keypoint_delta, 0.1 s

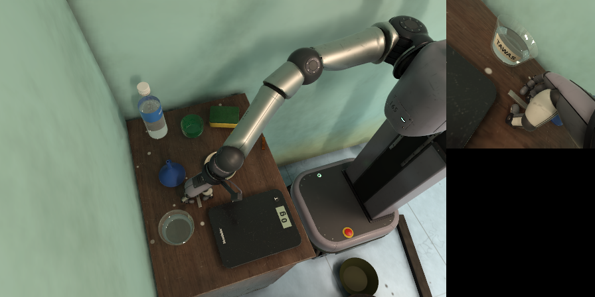R -76 860 311, 2 100 -8, -97 0 -23, 14, tips 14 21 90, 15 57 91, 5 37 62, -8 34 56. Camera 857, 0 87 49, 100 0 0

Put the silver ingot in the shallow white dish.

R500503499496499500505499502t500504501i500496501m500500500r500500500
